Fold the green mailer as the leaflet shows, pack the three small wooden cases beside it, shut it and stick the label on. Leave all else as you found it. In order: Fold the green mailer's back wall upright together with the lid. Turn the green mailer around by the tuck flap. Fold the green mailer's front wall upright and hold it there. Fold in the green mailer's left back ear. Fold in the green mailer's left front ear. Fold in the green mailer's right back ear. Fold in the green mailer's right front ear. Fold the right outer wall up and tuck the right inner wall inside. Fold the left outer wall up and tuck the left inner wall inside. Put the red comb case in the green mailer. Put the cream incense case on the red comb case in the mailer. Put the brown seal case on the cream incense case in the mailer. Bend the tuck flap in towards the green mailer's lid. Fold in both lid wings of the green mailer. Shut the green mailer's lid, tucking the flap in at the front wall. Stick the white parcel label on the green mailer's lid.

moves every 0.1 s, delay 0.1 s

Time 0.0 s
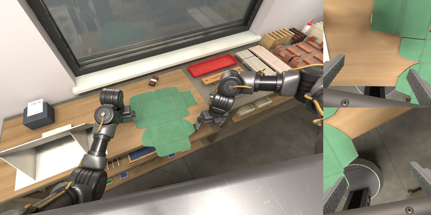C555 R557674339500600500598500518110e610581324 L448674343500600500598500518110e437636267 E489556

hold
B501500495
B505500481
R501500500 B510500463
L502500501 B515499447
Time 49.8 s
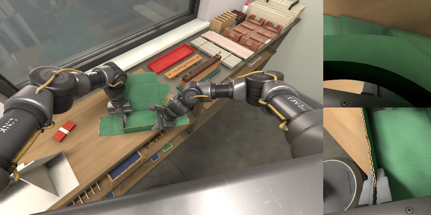C555 R486676338446584494485497599003e580594332 L448679348504597475599500515002e425578318 E489556

L500504501505500501500
L500507501510500502500
L499510500513500502506
L499513500514500502500
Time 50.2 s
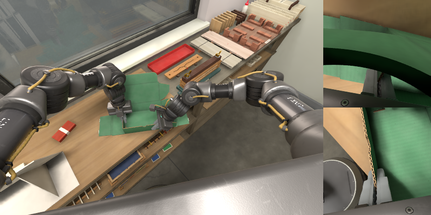C555 R486676338446584494485497599003e579594333 L448679349502599485599500515003e417577317 E489556

L499516499
L499517498
L500515498
hold
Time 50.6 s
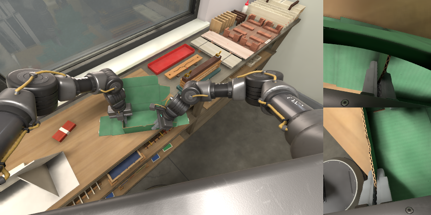C555 R485676338446584493485499599003e579593333 L447681349501600493599500515003e413578316 E489556

hold
R499508499501500501519 L499509498500500500490
R500506499 L499508498
R506493500 L499507498
R513477501500500501500
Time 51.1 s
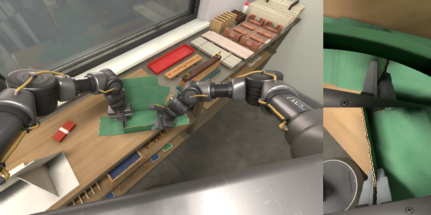C555 R486676338446584493485498599003e580593332 L448681348501600493599500515003e413578316 E489556

R519463504499502501500 L497507499
R524457509498506503500e533473502
R533465521494520503500
R537480530488533504500
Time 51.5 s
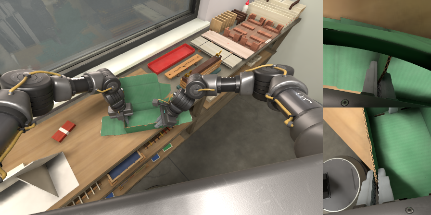C555 R492666338448585493488501599014e586587333 L448681348504600493599497515003e411578315 E489556

R538494536482539504500
R537497539481540505500
R535498538481540505500
R537498539480541506500
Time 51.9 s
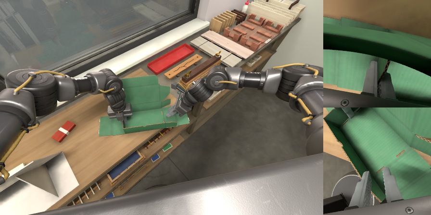C555 R509660353442581504541525588022e605585326 L448681348501600493599500515002e413578316 E489556

R537498538480539507500e523499486
R535498536481537508500e520499487
R522500524488524506500
R508500510495510503500
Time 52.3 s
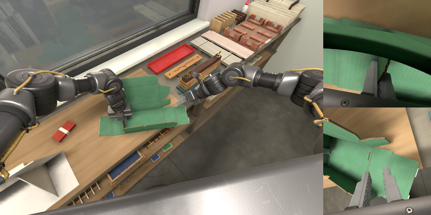C555 R522659366440579513572546552022e611585322 L448681348501600493599500515002e412578316 E489556

R500501502
hold
hold
hold
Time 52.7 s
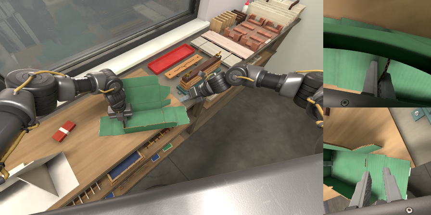C555 R524659369439577515575550543022e612585321 L448681348501600493599500515002e412578316 E489556

hold
R498501501
hold
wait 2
R495512507502500512478
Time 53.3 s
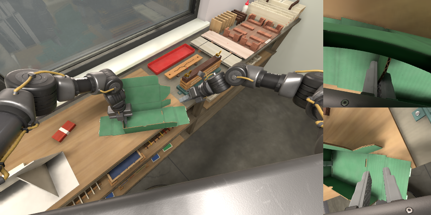C555 R524659369439577515575550543022e612585321 L448681348501600493599500515002e412578316 E489556

R491523515505500523500
R489530526505500521500
R485526535504500513500
R477521536502501506500
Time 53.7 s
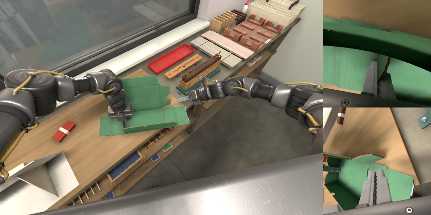C555 R519668377422560519560565547000e605596319 L447681348501600494599500515002e411578316 E489556

R472518528501501502500
R470512514
R472507500
R484504484e502504496
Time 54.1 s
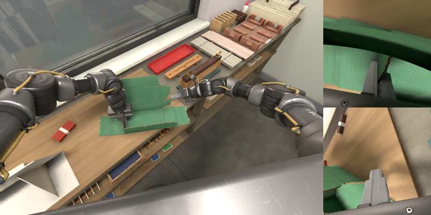C555 R510673384421558520559565547000e595600323 L448681348501600494599500515002e412578316 E489556

R496502472
R498502462499500498500
R494502460499501495500
R485502463498503489500
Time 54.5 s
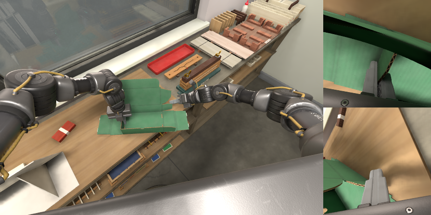C555 R508674372423561521562563546000e600602319 L447681348500600493599501515002e412578316 E489556

R483503470497506484500
R474504477497507483500
R469506485498508486500e471503514
R466507495499507491500
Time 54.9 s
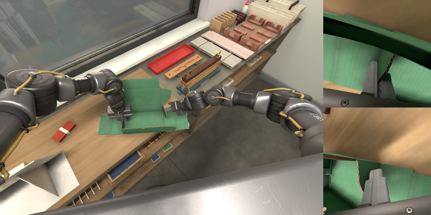C555 R499675362440575526578550538000e596602321 L447681348500600493599501515002e412578316 E489556

R466507504500506496500
R471505512
R480504515
R490502512
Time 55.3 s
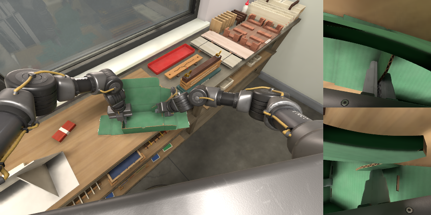C555 R489677365444578529582547533000e584605324 L447681348501600493599500515002e412578316 E489556

R497501505
R508501494
R519501486
R528500486499497501500
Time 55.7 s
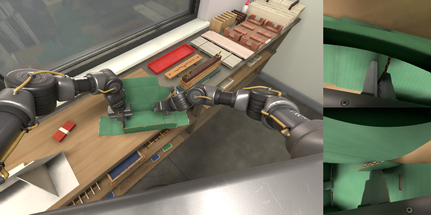C555 R491677363444578529582547533000e587605323 L448681348501600493599500515002e413578316 E489556

R531499493499494503500e531491493
R531497505500493507500
R529497511501493510500
R519498509501495508500
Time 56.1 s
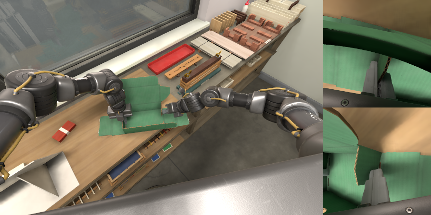C555 R501676363437574524576552539000e596603321 L448681348501600493599500515002e412578316 E489556

hold
hold
R499501502
hold
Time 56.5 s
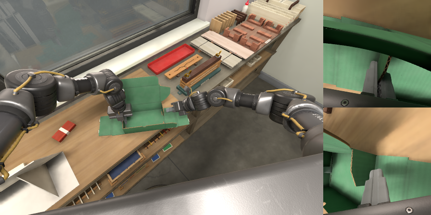C555 R505676364433570523572555542000e601602319 L448681348501600494599500515002e412578316 E489556

hold
R516499484486501498500
R531497467473502496500
R540494458466502495500
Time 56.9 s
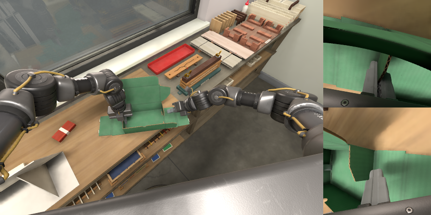C555 R509675360434573516573558535000e602601319 L448681348501600494599500515002e412578316 E489556

R537495455468502495500e517482501
R526497452477501496500e518489495
R511500452487500498500e516497490
R490502466494500499500
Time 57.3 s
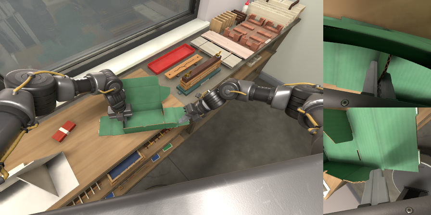C555 R521673339438578489577563510000e611595316 L448681348501600494599500515002e412578316 E489556

R476503487
R474503510
R481502527
R482501533
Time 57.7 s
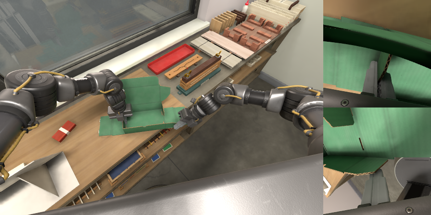C555 R513674340438578487577563509000e605597320 L448681348501600494599500515002e412578316 E489556

R477501530
R469503521
R465505512
R464507499
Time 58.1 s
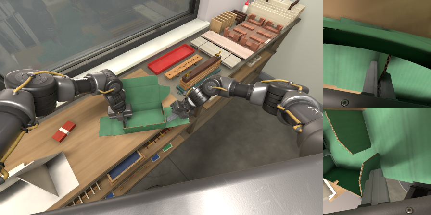C555 R502675349438578487577563509000e592598325 L448681348501600494599500515002e412578316 E489556

R467507489
R475506482e488508499
R482504480
R492502487
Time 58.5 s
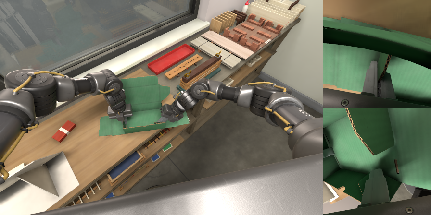C555 R492677344439578487577563509000e586601326 L448681348501600494599500515002e412578316 E489556

R498501496
R507501510
R514501521
R522499524
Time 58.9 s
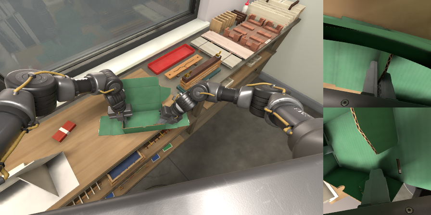C555 R493677345438578487577563509000e587601326 L448681348501600494599500515002e412578316 E489556

R527498518
R531497508
R530497500
R520498497
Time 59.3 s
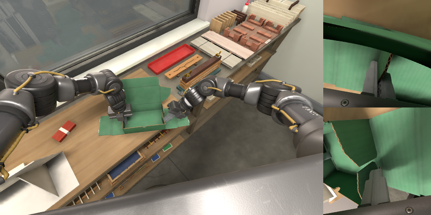C555 R505676349438578487577563509000e594598325 L448681348501600494599500515002e412578316 E489556

R508500499
hold
hold
hold
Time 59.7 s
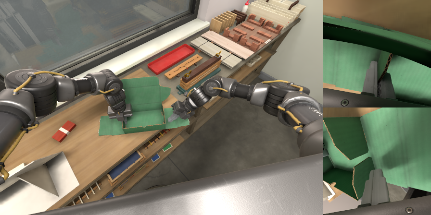C555 R507676348438578487577563509000e596598324 L448681348501600494599500515002e412578316 E489556

hold
R500501502
hold
hold
hold
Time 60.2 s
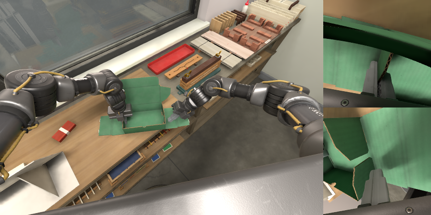C555 R507676348438578487577563509000e596598324 L448681348501600495599500515002e412578316 E489556

R516482513512501499510
R533466525522503499500e546477488 L499505499
R551466531523503502500 L499495498
R557483528515501506500 L499484498
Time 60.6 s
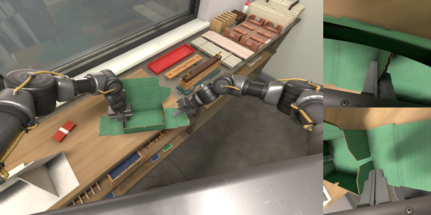C555 R518666356439579506578559520010e610591319 L448681348501600494599500515002e412578316 E489556

R563499526507498511500 L500473501e493479504
R562511521502497512500 L499471500
R540529512499498509500 L500480500
R512542504
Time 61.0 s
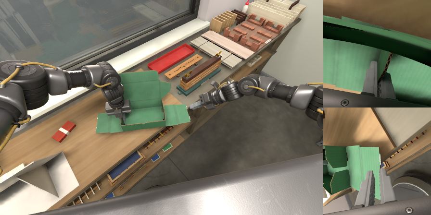C555 R539668363429570509569567526010e620589312 L447672347501600493599500515002e409572316 E489556

R482535498
R466514496
R469496496e491503506
R482488496 L500502498
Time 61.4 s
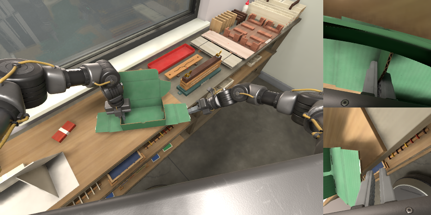C555 R532678362428569508568569525010e614596313 L447671347501600492599501515002e409571316 E489556

R492484498 L502512499
R491484498 L504523500
R491486499 L501527500
R489486499 L500522501
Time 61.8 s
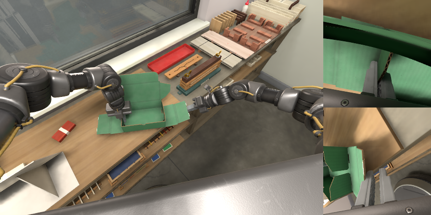C555 R528672362428569508568569525010e614594314 L448678347502600493599499515002e411576315 E489556

R486482499 L498515500
R481478497 L499511499
R472478496
R464481496 L499507498
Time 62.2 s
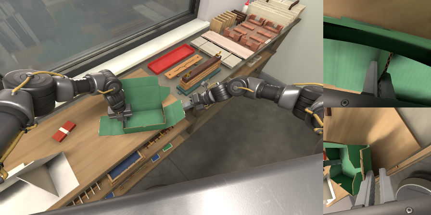C555 R521664362428569509568569525010e613593317 L447681348501600495599500515002e411578316 E489556

R458487497
R457492496e478504513
R470497497500500500500
hold
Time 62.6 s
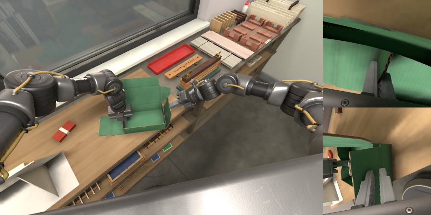C555 R506660360428569509568569525010e606594321 L448681348501600495599500515002e412578316 E489556

hold
hold
hold
R495505500500500500540
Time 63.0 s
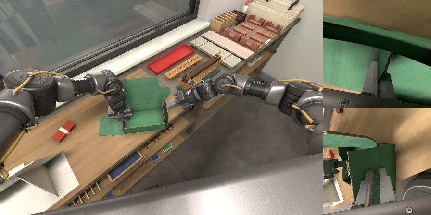C555 R506660360428569509568569525010e605594321 L448681348501600495599500515002e412578316 E489556

R491509498
R489512497
R490512497
R489511497
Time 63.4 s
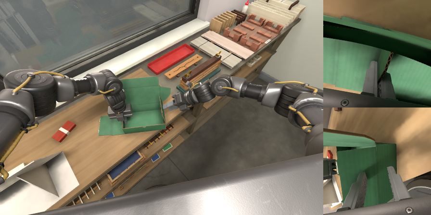C555 R503664358428569509568569525050e603597321 L448681348501600495599500515002e411578316 E489556

R489510497
R492507497
R494505498
R491502498500499499500
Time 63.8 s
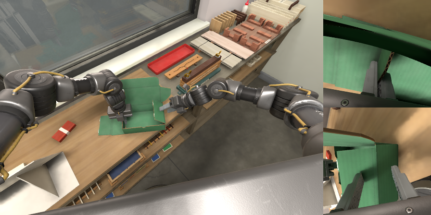C555 R500666358427568509568569525050e601599321 L447681348501600495599500514002e412578316 E489556

R485500498501500497500
R485501500506503491500 L500507499
R488503501512505484500
R493505502515507480500
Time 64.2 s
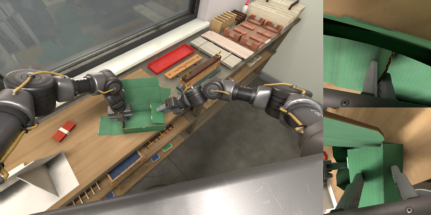C555 R496666357436575517576559528050e596599323 L447681348501600495599500515002e412578316 E489556

R495505503515508480500e476498513
R497506504515510480500e471500513
R498506505515510481500e465502511
R498506505515511481500
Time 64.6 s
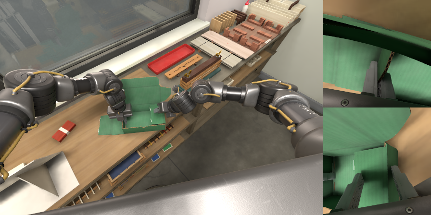C555 R494668358460583539591531527050e586599327 L448681348501600495599500515002e412578316 E489556

R498505506514512482500
R498505507515512483500
R498505507514512484500
R499503505510508489500
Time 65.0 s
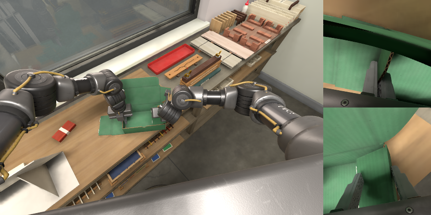C555 R494669359487579559599505515050e568605328 L448681348501600495599500515002e412578316 E489556

hold
hold
hold
hold
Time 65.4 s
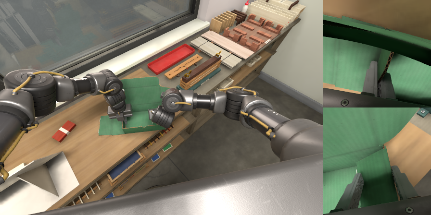C555 R494669360492577563599500512050e564607327 L448681348501600495599500515002e412578316 E489556

R504507502500500499480
R507513502
R507520502499500500500
R502524501
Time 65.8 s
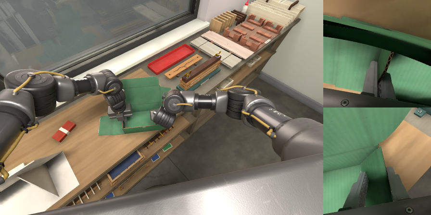C555 R496672360493577563599500512031e566606327 L447681349501600495599500515002e412578316 E489556

R501519502
hold
hold
hold
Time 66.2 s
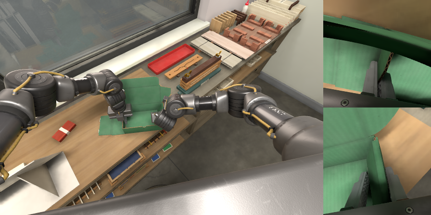C555 R496677360492578563599500512030e567604328 L448681348501600495599500515002e412578316 E489556

R504500502500500500490
R508499502500500500470
R508499503
hold
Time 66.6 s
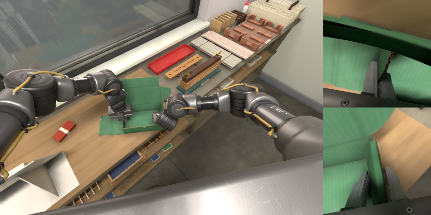C555 R498677360491578562599501513025e569604328 L448681348501600495599499515002e412578316 E489556

R503501502
R497501500500500499500
hold
hold
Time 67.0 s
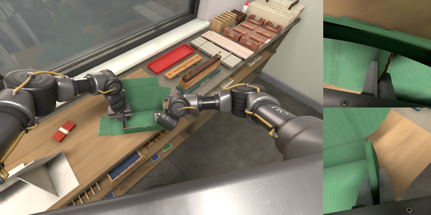C555 R499676360493578563599500512009e569604328 L448681348501600495599500515002e412578316 E489556

R498501501
hold
hold
R498507501500500500507
R498513501
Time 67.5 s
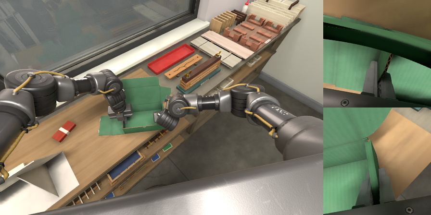C555 R499677361493577563599500512009e569604328 L448681348501600495599500515002e412578316 E489556

R498518501
R498521501499500500507
R498518501
hold
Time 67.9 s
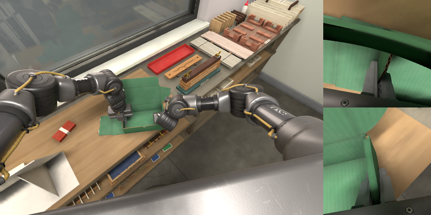C555 R499679361493579561599500512010e568604329 L448681349501600494599500515002e412579317 E489556

hold
R498514502502500501500
hold
hold
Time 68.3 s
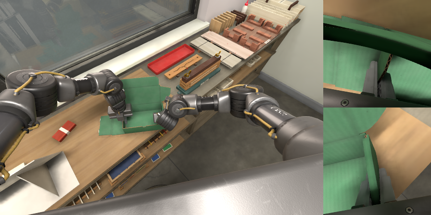C555 R499679361493579561599500512010e569604329 L448681349501600494599500515002e412579317 E489556

hold
R498513502502500500490 L498507499498500500510
L498507499498500500508
hold
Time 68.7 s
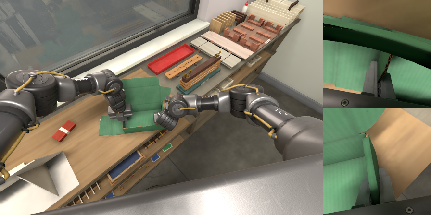C555 R499679361493579561599500512009e569604329 L448681349501600494599500515006e412578317 E489556

hold
hold
L497495499501500499500
L497478498506501498500e473481499
